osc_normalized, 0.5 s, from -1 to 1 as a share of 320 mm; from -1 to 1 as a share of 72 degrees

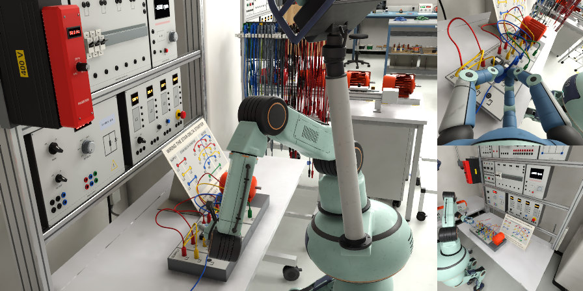R 286 236 158, 39 -85 -36, -92 -34 -21, 5, tips 0 -22 145, 5 -1 147, -5 1 148. Base. Camera -141 1335 881, 33 -87 -36, -94 -34 -3

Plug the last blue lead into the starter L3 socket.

[0.037, -0.098, -0.139, -0.281, 0.195, 0.130, 0.73, 0.000, 0.000, 0.000, 0.000, 0.000, 0.000, 0.000, 0.000, 0.000, 0.000, 0.000, 0.000]
